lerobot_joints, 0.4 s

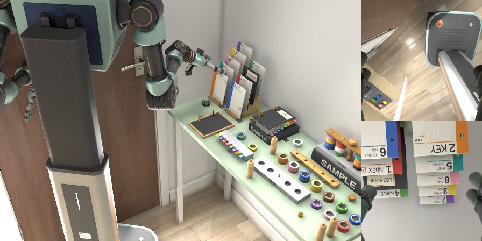R joints -4 6 102 -41 -63 -31, 525 -416 231, 55 -64 -54, 76 65 0, 115, tips 0 -67 146, 12 66 147, -12 66 147. L joints -53 1 136 0 -83 90, 140 242 138, -1 1 -100, -2 -100 -1, 126, tips 0 75 145, 12 -74 147, -12 -74 147. Torso joints 911. Base. Camera -1242 -590 1206, 80 15 -58, 17 -98 -2
{"right_j1.pos": -3.8, "right_j2.pos": 6.0, "right_j3.pos": 102.4, "right_j4.pos": -40.7, "right_j5.pos": -63.2, "right_j6.pos": -31.2, "right_grip.pos": 91, "right_thumb_x.pos": 0.0, "right_thumb_y.pos": -66.6, "right_thumb_z.pos": 146.2, "right_index_x.pos": 11.5, "right_index_y.pos": 65.5, "right_index_z.pos": 147.1, "right_middle_x.pos": -11.5, "right_middle_y.pos": 65.5, "right_middle_z.pos": 147.1, "left_j1.pos": -53.1, "left_j2.pos": 1.3, "left_j3.pos": 135.6, "left_j4.pos": 0.2, "left_j5.pos": -82.8, "left_j6.pos": 89.8, "left_grip.pos": 100, "left_thumb_x.pos": 0.0, "left_thumb_y.pos": 75.1, "left_thumb_z.pos": 145.4, "left_index_x.pos": 11.5, "left_index_y.pos": -74.1, "left_index_z.pos": 146.5, "left_middle_x.pos": -11.5, "left_middle_y.pos": -74.1, "left_middle_z.pos": 146.5, "t1.pos": 910.7, "forward.pos": 0.0, "left.pos": 0.0, "turn_left.pos": 0.0}

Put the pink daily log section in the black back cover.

{"right_j1.pos": 4.3, "right_j2.pos": 4.0, "right_j3.pos": 81.2, "right_j4.pos": -74.7, "right_j5.pos": -47.7, "right_j6.pos": -4.1, "right_grip.pos": 94, "right_thumb_x.pos": 0.0, "right_thumb_y.pos": -68.0, "right_thumb_z.pos": 145.6, "right_index_x.pos": 11.5, "right_index_y.pos": 66.9, "right_index_z.pos": 146.5, "right_middle_x.pos": -11.5, "right_middle_y.pos": 66.9, "right_middle_z.pos": 146.5, "left_j1.pos": -53.1, "left_j2.pos": 1.2, "left_j3.pos": 135.6, "left_j4.pos": 0.2, "left_j5.pos": -82.9, "left_j6.pos": 89.7, "left_grip.pos": 100, "left_thumb_x.pos": 0.0, "left_thumb_y.pos": 75.2, "left_thumb_z.pos": 145.4, "left_index_x.pos": 11.5, "left_index_y.pos": -74.1, "left_index_z.pos": 146.5, "left_middle_x.pos": -11.5, "left_middle_y.pos": -74.1, "left_middle_z.pos": 146.5, "t1.pos": 910.7, "forward.pos": 0.1, "left.pos": -0.3, "turn_left.pos": 0.0}
